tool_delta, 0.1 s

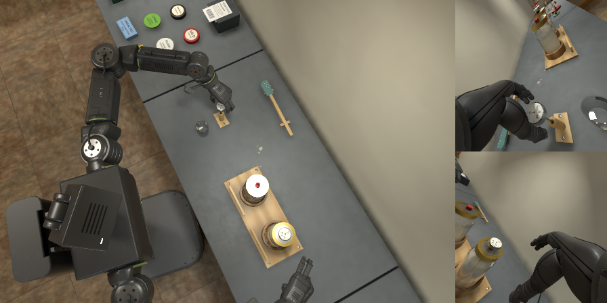R 194 925 -86, 24 93 29, 58 -37 72, 81, tips 13 -10 103, 20 89 104, 5 89 105, -9 34 55, -18 33 49. L -23 1065 500, 0 100 0, -84 0 55, 56, tips 12 -6 105, 20 -74 105, 5 -74 106, -8 -34 55, -18 -33 50. Base. Camera 2009, 0 96 28, 100 0 0

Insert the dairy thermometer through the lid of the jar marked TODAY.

R500500500t500500500i500500500m500500500r500500500l500500500 L500500504500500500489t500499500i500502500m500502500r500500501l500500501 B500500500
